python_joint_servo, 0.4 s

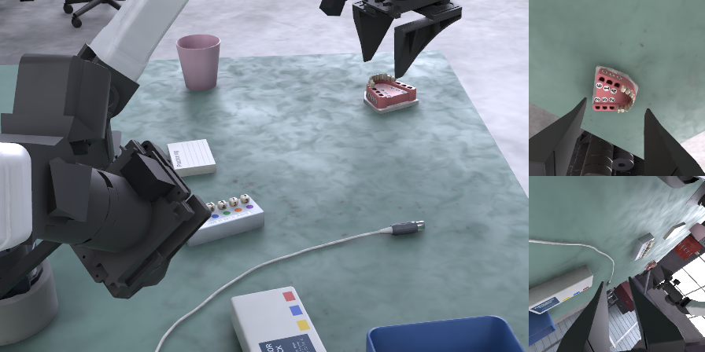R joints 74 -46 156 19 105 45, 142 -60 944, 45 66 -60, -51 74 43, 30. L joints -19 43 59 73 90 3, 470 436 922, 10 3 -99, -37 93 0, 75. Camera 195 -675 1359, 8 87 -48, 99 -11 -3
right.servo_j([1.299, -0.809, 2.721, 0.329, 1.832, 0.777])
right.gripper.move(0.030)
left.servo_j([-0.326, 0.743, 1.027, 1.267, 1.572, 0.058])
left.gripper.move(0.075)

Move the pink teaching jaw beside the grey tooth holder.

left.servo_j([-0.327, 0.759, 1.020, 1.267, 1.572, 0.064])
